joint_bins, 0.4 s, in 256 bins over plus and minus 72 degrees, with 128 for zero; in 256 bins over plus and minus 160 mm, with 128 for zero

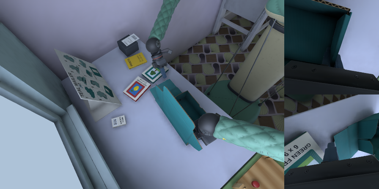R joints 6 56 -31 106 84 -59 27, 599 -329 26, 10 61 -79, 12 78 62, 0. L joints 77 29 -115 94 75 -60 64, 720 72 26, 0 -1 -100, 15 99 -1, 8. Torso joints 867. Base. Camera 988 109 839, -21 -45 -87, -79 60 -12

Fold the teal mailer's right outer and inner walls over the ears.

130 125 126 127 126 127 128 1 126 132 131 129 131 134 123 11 128 128 128 128
